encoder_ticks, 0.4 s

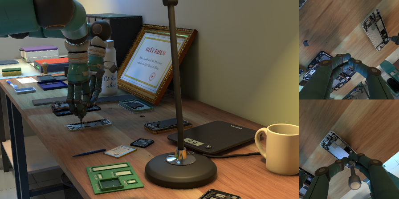R joints 116 52 -91 97 96 -75 -155, 516 -88 59, 0 0 -100, -71 -70 0, 3, tips 0 -9 145, 12 9 146, -12 13 145. L joints 108 31 -73 51 -78 94 -95, 580 46 55, -29 -12 -95, -70 -65 29, 0, tips 0 6 145, 12 -4 146, -12 -3 146. Torso joints 382. Base. Camera 172 -1256 391, 43 87 -25, 90 -45 -2
3373,2634,1009,3157,3137,1200,288,3,0,-9,145,12,9,146,-12,13,145,3274,2403,1216,2626,1163,3116,965,0,0,6,145,12,-4,146,-12,-3,146,382,0,0,2048

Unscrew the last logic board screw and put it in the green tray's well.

3379,2638,1014,3159,3142,1193,287,0,0,5,138,12,4,144,-12,-5,137,3274,2403,1216,2626,1163,3116,965,0,0,4,144,12,-2,145,-12,-2,146,382,0,0,2048
